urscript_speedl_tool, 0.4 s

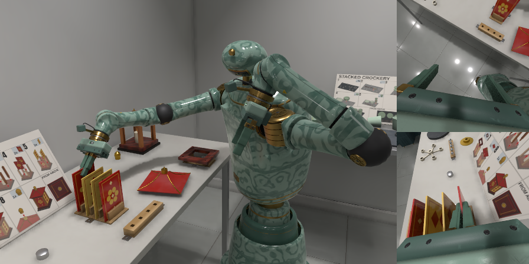R -416 503 1013, -31 69 -65, -90 -1 43, 3. L 96 321 796, -42 90 -11, 7 15 99, 110. Base. Camera 649, -1 33 94, 100 2 0

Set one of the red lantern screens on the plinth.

speedl(in_tool([0.072, 0.010, -0.143, 0.00, 0.00, 0.00]), a=5) # right
rq_move(254) # right
speedl(in_tool([0.000, 0.000, 0.000, 0.00, 0.00, 0.00]), a=5) # left
rq_move(0) # left
set_base([0.000, 0.000, 0.000])
